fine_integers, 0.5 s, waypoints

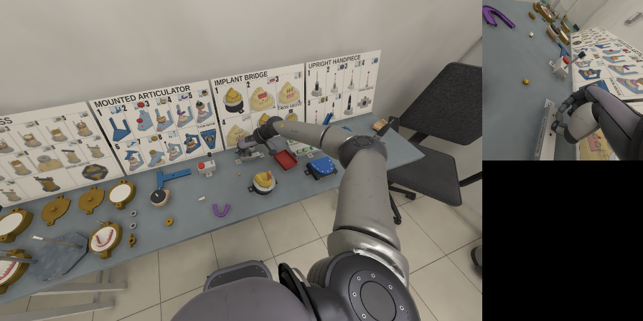R 559 -138 29, 3 8 -100, 27 96 9, 0, tips 15 31 91, 16 45 92, 5 36 61, -8 34 54. Base. Head -14 54. Camera 122 -20 617, 57 -14 -81, -24 -97 0
55866,-13777,2949,4355,30945,1362,0,1458,3073,9070,1570,4470,9188,521,3605,6100,-841,3380,5418,0,0,0,-2418,9415

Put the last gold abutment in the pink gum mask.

50726,-16461,10454,4348,30947,1367,0,1435,3218,8959,1575,4375,9149,515,3611,6097,-843,3364,5446,1,-1,0,-2408,9410
